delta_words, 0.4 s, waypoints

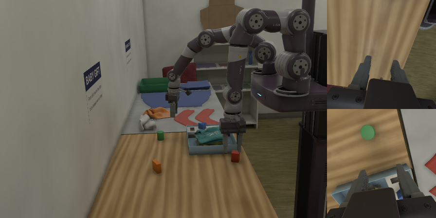R 28 581 1810, -5 100 2, 20 -1 98, 60. L 245 551 1219, 0 100 -1, 100 0 -2, 43. Base. Camera 734, -2 29 96, 100 5 0

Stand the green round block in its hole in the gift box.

R left 72 up 5 near 13 cw 5 tipleft 1 L right 0 B500500500
